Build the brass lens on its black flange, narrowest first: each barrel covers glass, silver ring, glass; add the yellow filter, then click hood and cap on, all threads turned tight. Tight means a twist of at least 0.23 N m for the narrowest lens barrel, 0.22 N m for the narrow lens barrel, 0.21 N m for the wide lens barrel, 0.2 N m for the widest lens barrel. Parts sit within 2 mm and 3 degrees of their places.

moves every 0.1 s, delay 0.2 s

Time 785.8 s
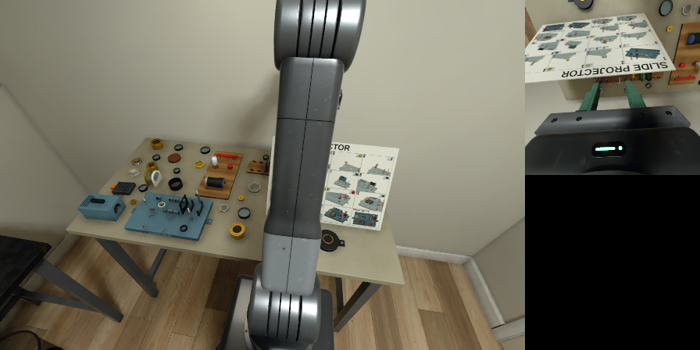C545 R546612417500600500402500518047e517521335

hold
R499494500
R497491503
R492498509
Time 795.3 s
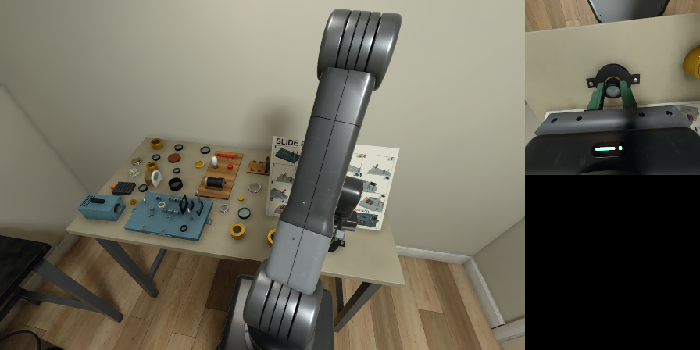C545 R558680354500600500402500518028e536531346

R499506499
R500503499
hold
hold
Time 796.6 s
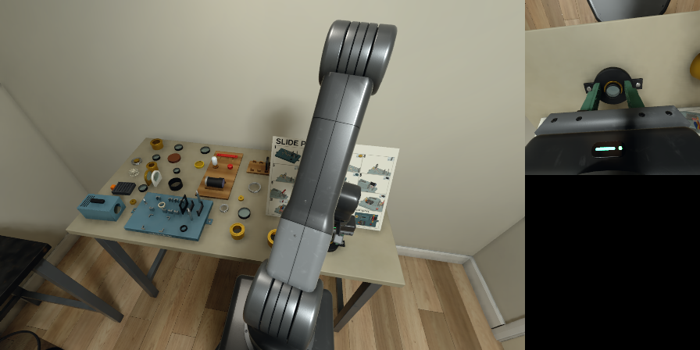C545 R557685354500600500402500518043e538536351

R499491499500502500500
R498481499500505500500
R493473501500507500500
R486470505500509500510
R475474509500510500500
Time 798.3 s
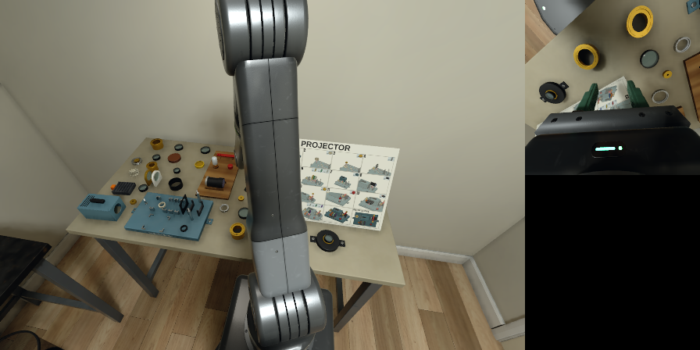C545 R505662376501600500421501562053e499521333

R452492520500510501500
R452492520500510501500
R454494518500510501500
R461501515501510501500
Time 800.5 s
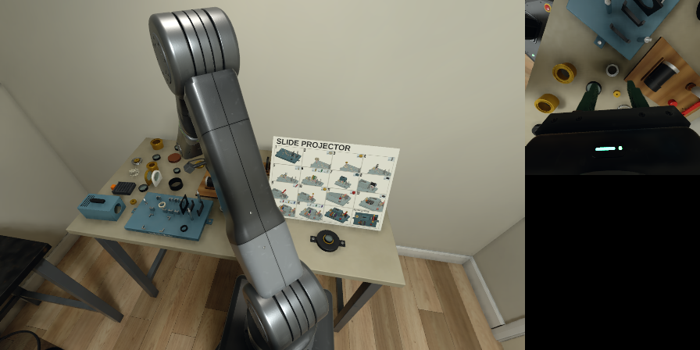C545 R464665392500600500447500585053e478530340

R501531498
R500534499
R500531500
R501525499
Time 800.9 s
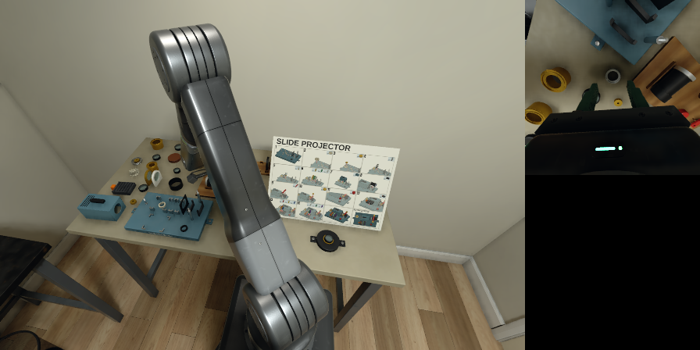C545 R465677392500600500447500585053e473536346

R501518499
R501512499
R501506499
hold
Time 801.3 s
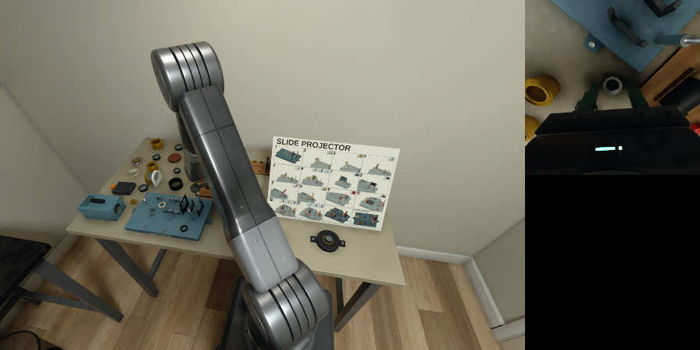C545 R464688392500600500447500585053e469544353

hold
R501499499500501500460
R500499499500501500460
R500499499500500500460
R501499499500499500460
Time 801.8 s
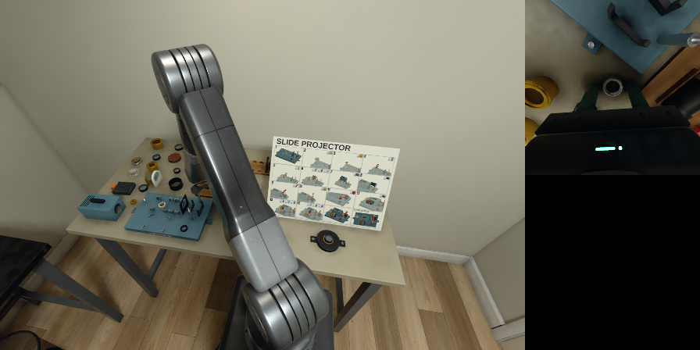C545 R465689392500600500447500585053e469545354

R501499499500500500490
R501499499500500500490
R501499499500500500490
hold
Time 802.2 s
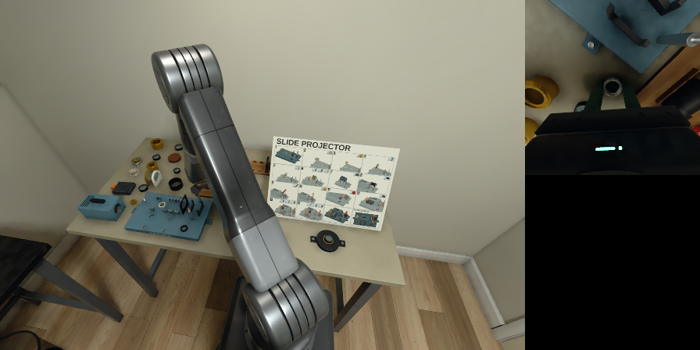C545 R465689392500600500447500585035e469545354

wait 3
R500491499
R500480499
R501466499
R503457498
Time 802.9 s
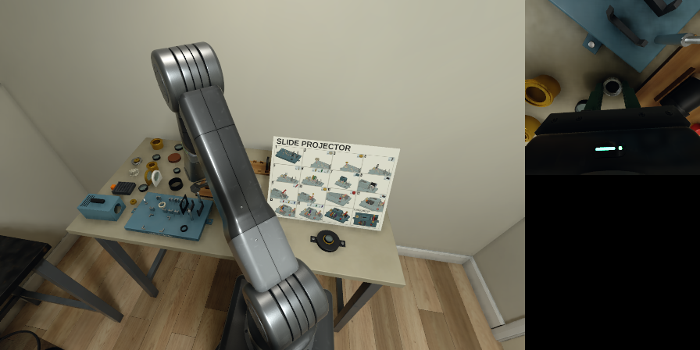C545 R465686392500600499447501585035e469544353

R510459496
R517467493
R527477489500500500500
R536485486
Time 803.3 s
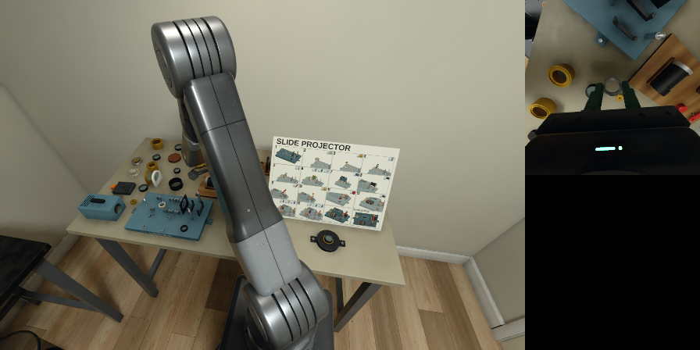C545 R467669391500600500447500585035e476533344

R543491483
R547494482
R549495481
R549495481
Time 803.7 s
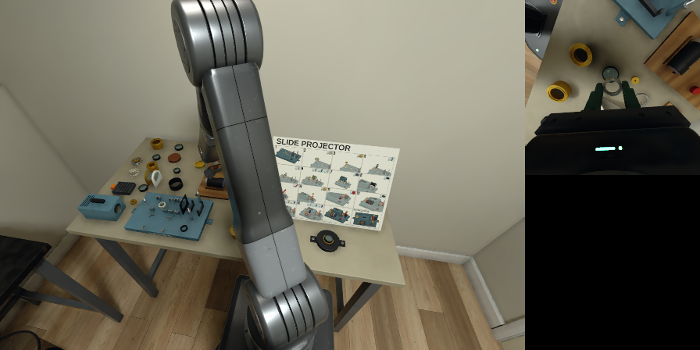C545 R484663384500600500447500585035e486526337

R549495481
R549495482
R549495482
R549496481
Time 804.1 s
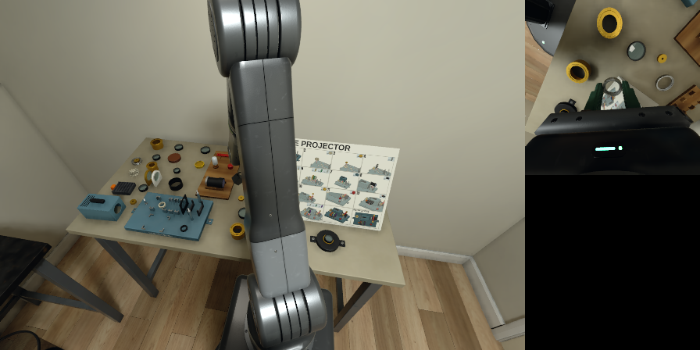C545 R505661376499600500447500585035e498521333

R548496481
R548495482
R549495482
R549496482
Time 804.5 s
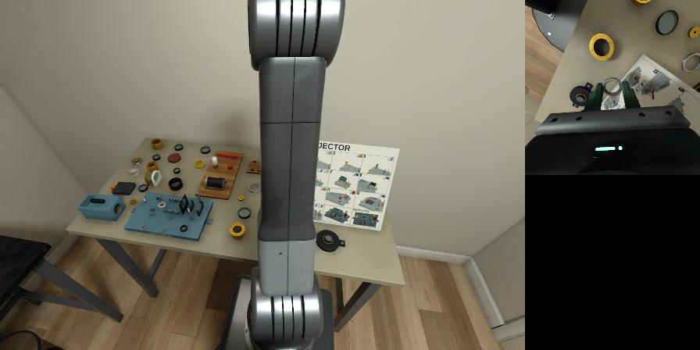C545 R526659368499600500447500585035e509519329

R548497482
R545500483
R536507486
R526516490
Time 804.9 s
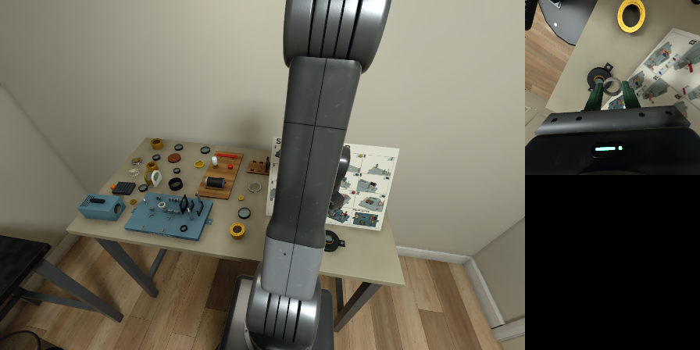C545 R547658360499600500447499585035e520517326

R516527495
R509534497
R504530498
R501521499
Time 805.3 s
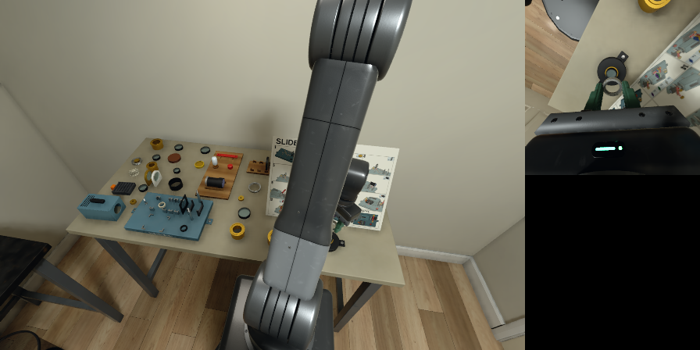C545 R557667356499600500447500585035e529522332

R499511499
hold
hold
hold
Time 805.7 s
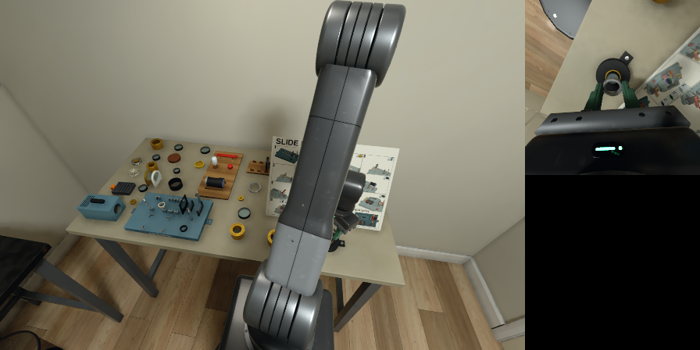C545 R558675356500600500447500585035e534528342

hold
hold
R498500500
hold
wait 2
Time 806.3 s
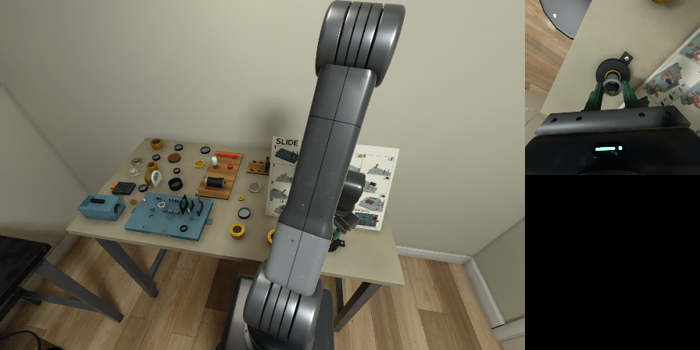C545 R558675356500600500447500585035e534528342

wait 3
R500505500
R500512500
R499514499
R499514499
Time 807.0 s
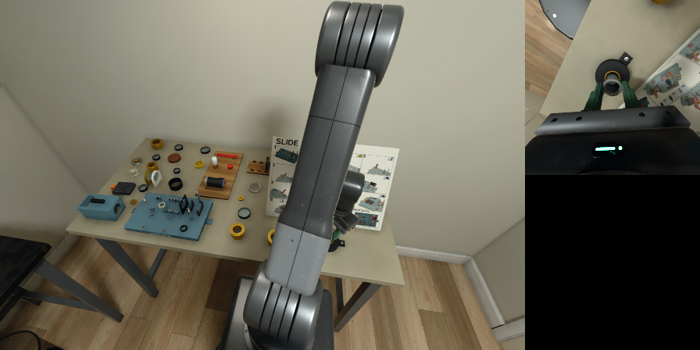C545 R558676356500600500447500585035e535529343

R499511499
R500507499
hold
hold
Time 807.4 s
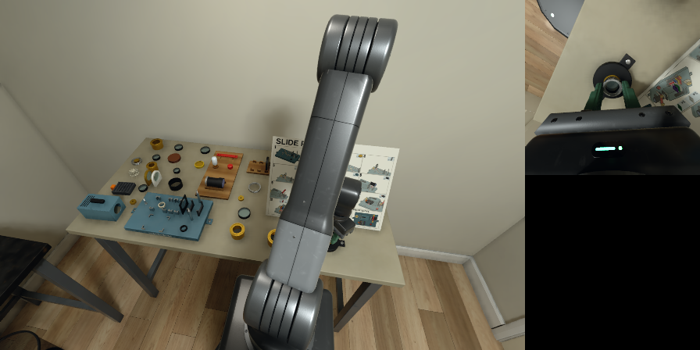C545 R558682356500600500447500585035e537534349

hold
R500500500500500500514
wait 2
R499500499
R499500499
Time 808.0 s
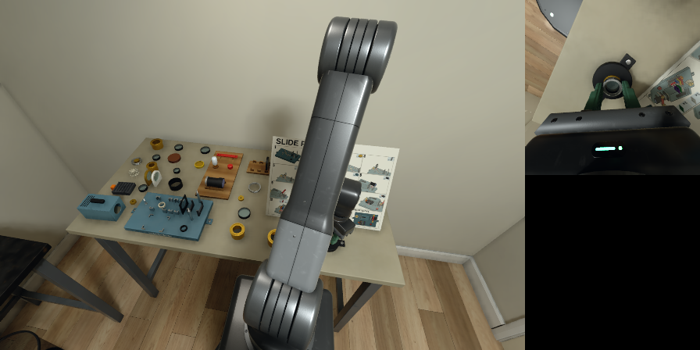C545 R558683356500600500447500585035e537534349

hold
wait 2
R498490499500499500500
R495481500500498500500
R484477500500497500500
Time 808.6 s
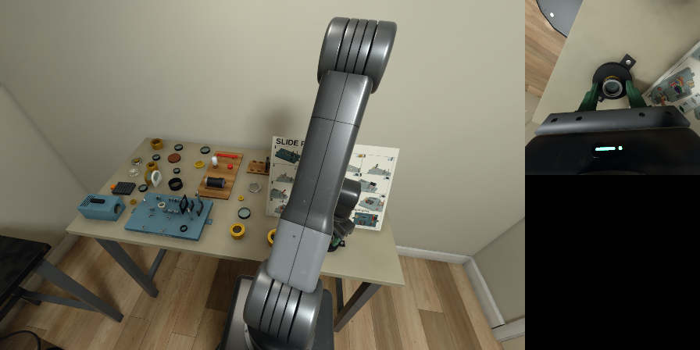C545 R558683356500600500447500585049e537534350

R471478501500496500500
R458482502500495500500
R450486502500495500500
R446489503500496500500
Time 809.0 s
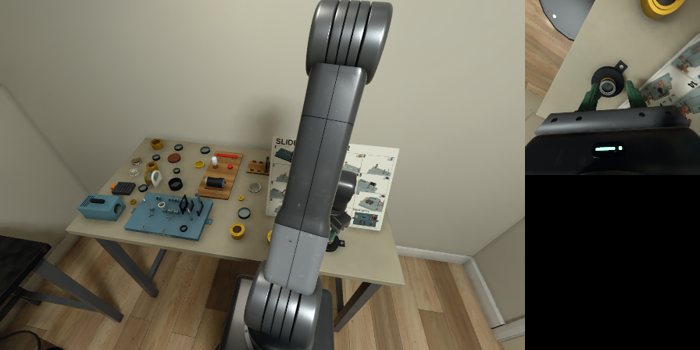C545 R551674357500600500444500583049e528527342

R445490503500496500500
R446490502500495501500
R446490503500495501500
R446490503500496501500
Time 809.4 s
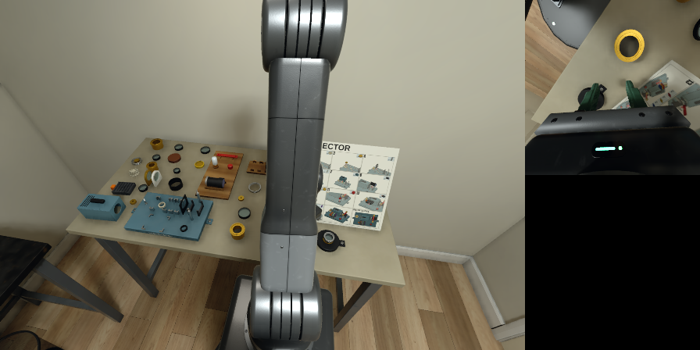C545 R528669358501600499438501578049e511522336

R449490503500496501500
R461492502500496501500
R474495501
R487498501
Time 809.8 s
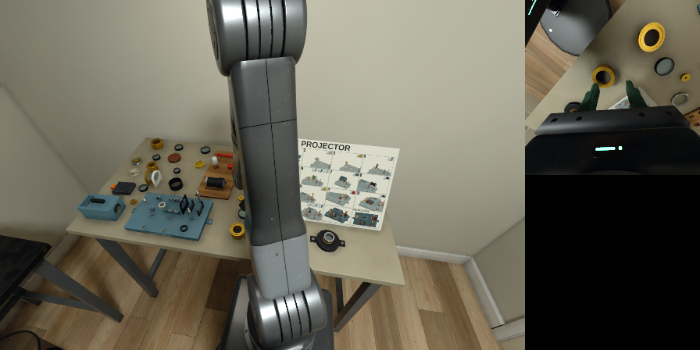C545 R505664360501600499433501574049e497519328

hold
R500500500
hold
hold
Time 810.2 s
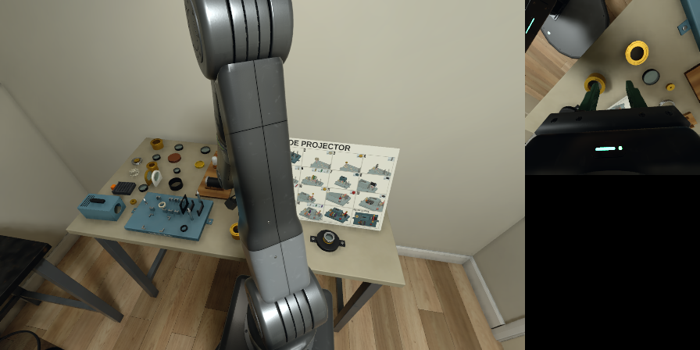C545 R498663360501600500431501572049e494519326

hold
R501500500
hold
hold
hold
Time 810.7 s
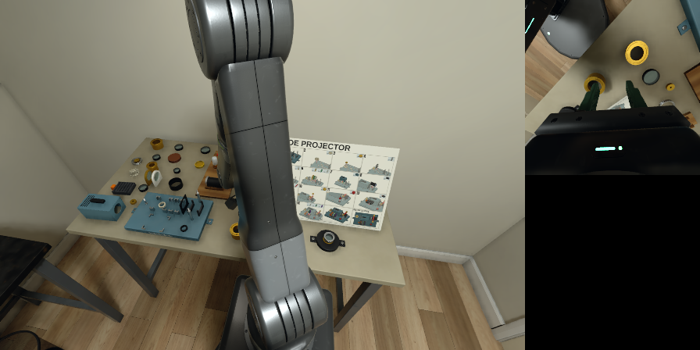C545 R498663360500600499431501573049e494519326

B500504500
B502517499
B504532499
R497500501 B506542499
B506543499
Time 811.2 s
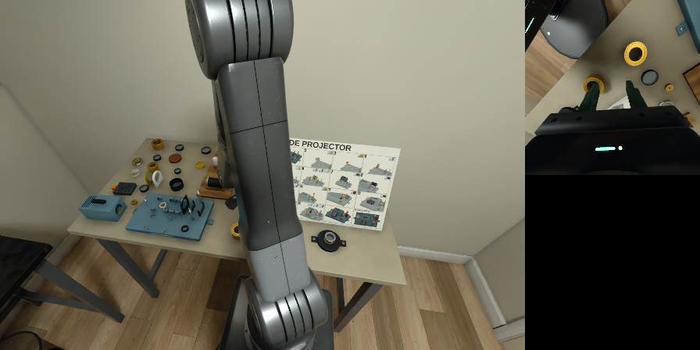C545 R497663361500600500431500572049e492519327

B505535498
B502519499
hold
hold
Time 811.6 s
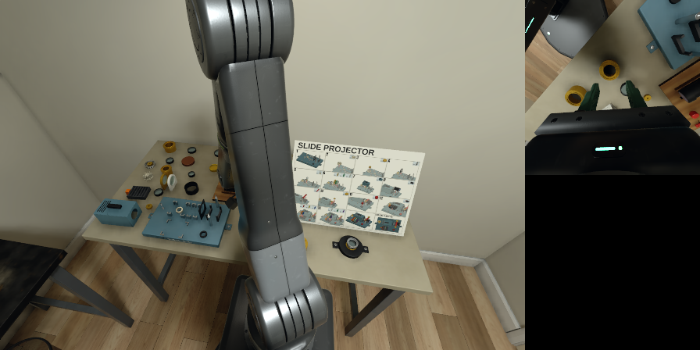C545 R498663360501600499431501573049e495519326

hold
hold
hold
hold
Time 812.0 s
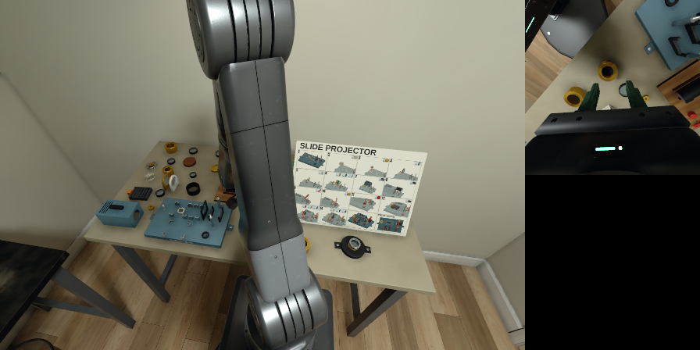C545 R498663360500600500431500573049e494519326

hold
R499493501500499500500
R495486505500498500500
R486487514500497500500
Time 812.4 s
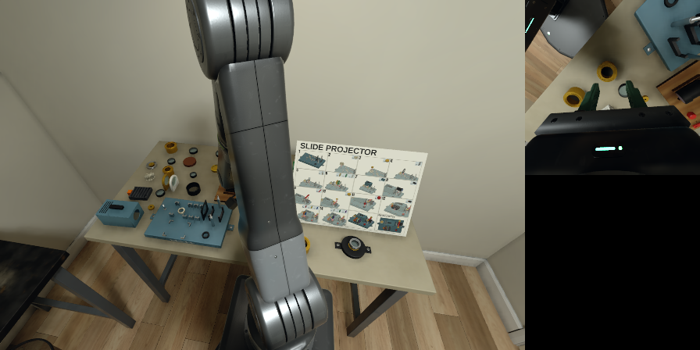C545 R498663360500600499431501572049e494519326

R476491525500497500500
R469497533500497500500
R465500537500496500500
R464502538500496500500
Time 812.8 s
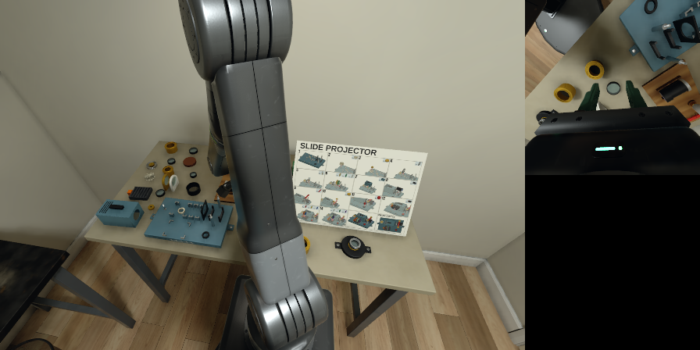C545 R490658369500600500428501569049e493518324

R464502538500497500500
R464502538500497501500
R464502537500496501500
R464502537501496501500
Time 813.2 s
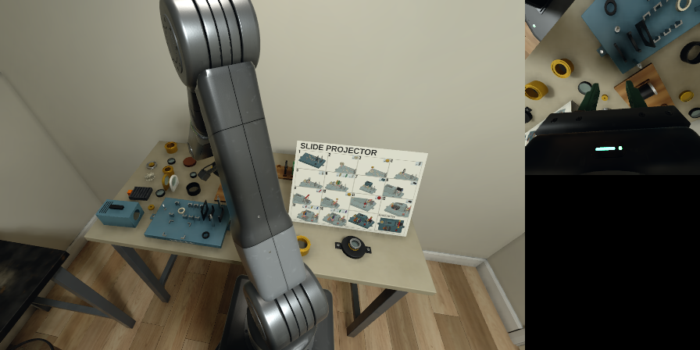C545 R474659386501600499424501565049e485524333

R464501538501496500500
R465501537500496500500
R465502537500496501500
R465502538501496501500
